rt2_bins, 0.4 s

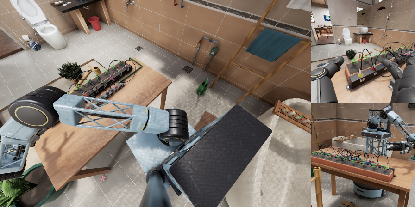R 651 645 211, 94 -33 -11, -33 -95 1, 111, tips 0 -68 176, 30 125 157, 0 66 178, -30 125 157. Base. Camera -8 164 833, 39 -30 -87, -61 -79 0

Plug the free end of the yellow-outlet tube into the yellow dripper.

0 54 118 160 128 128 128 68 128 128 128 128 128 128 128 128 128 128 128 128 128 128 128
